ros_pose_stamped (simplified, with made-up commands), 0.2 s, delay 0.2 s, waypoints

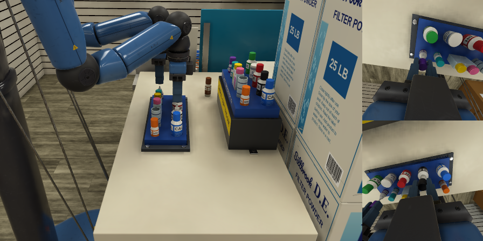R 414 -21 130, -1 0 -100, -21 -98 0, 22. L 387 179 110, -1 0 -100, -21 -98 0, 22. Base. Camera 235 -915 566, 18 85 -50, 98 -20 1
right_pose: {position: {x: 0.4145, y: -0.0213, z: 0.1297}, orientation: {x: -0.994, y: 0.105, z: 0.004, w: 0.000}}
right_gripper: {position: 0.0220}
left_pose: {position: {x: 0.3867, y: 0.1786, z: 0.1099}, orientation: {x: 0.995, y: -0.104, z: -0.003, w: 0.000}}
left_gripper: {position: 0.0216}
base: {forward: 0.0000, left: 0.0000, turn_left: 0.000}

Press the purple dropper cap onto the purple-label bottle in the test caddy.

right_pose: {position: {x: 0.4118, y: -0.0230, z: 0.1022}, orientation: {x: -0.994, y: 0.105, z: 0.004, w: 0.000}}
right_gripper: {position: 0.0002}
left_pose: {position: {x: 0.3858, y: 0.1768, z: 0.0829}, orientation: {x: 0.995, y: -0.104, z: -0.003, w: 0.000}}
left_gripper: {position: 0.0005}
base: {forward: 0.0004, left: 0.0001, turn_left: 0.000}
